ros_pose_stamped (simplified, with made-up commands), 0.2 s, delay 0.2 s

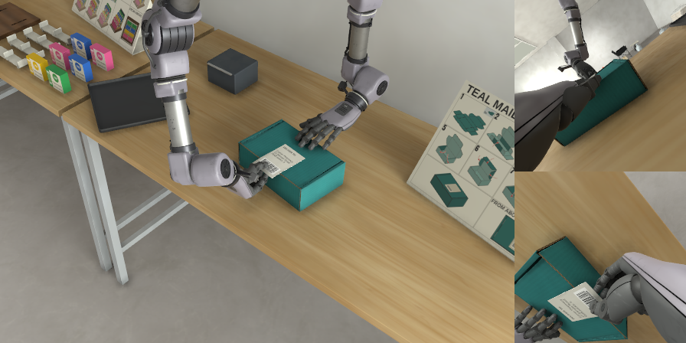R -52 -112 893, -49 86 -12, 6 -10 -99, 12, tips 17 35 124, 22 63 125, 5 63 125, -11 40 66, -27 37 59. L -120 100 844, 11 -38 -92, -25 88 -40, 29, tips 56 -104 74, 30 -143 97, 5 -153 102, -20 -144 97, -44 -122 86. Base. Camera 963 -627 1915, -67 33 -67, 44 90 0
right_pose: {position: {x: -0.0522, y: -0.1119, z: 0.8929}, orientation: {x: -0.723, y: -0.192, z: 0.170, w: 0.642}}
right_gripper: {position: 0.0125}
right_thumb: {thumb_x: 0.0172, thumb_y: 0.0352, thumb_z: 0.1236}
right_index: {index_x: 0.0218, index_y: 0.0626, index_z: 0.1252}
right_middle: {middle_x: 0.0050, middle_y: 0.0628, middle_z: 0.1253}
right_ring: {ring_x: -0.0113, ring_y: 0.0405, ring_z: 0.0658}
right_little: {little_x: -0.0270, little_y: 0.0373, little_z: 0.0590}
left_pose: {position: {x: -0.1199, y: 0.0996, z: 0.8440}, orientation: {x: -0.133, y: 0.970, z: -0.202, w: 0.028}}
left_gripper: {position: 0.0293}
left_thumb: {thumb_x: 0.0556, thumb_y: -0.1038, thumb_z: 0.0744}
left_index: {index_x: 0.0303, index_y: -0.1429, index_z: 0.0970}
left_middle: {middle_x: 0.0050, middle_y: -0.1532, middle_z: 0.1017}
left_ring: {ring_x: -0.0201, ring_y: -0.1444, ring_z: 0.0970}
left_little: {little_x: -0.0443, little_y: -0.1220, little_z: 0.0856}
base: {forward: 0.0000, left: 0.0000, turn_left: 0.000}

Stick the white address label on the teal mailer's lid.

right_pose: {position: {x: -0.0507, y: -0.1166, z: 0.8988}, orientation: {x: -0.713, y: -0.190, z: 0.172, w: 0.653}}
right_gripper: {position: 0.0165}
right_thumb: {thumb_x: 0.0150, thumb_y: 0.0316, thumb_z: 0.1246}
right_index: {index_x: 0.0220, index_y: 0.0622, index_z: 0.1254}
right_middle: {middle_x: 0.0050, middle_y: 0.0627, middle_z: 0.1254}
right_ring: {ring_x: -0.0115, ring_y: 0.0405, ring_z: 0.0651}
right_little: {little_x: -0.0274, little_y: 0.0373, little_z: 0.0585}
left_pose: {position: {x: -0.1202, y: 0.1004, z: 0.8408}, orientation: {x: -0.134, y: 0.972, z: -0.190, w: 0.026}}
left_gripper: {position: 0.0253}
left_thumb: {thumb_x: 0.0557, thumb_y: -0.1036, thumb_z: 0.0742}
left_index: {index_x: 0.0303, index_y: -0.1414, index_z: 0.1000}
left_middle: {middle_x: 0.0050, middle_y: -0.1484, middle_z: 0.1069}
left_ring: {ring_x: -0.0201, ring_y: -0.1432, ring_z: 0.0994}
left_little: {little_x: -0.0441, little_y: -0.1213, little_z: 0.0849}
base: {forward: 0.0000, left: -0.0001, turn_left: 0.000}
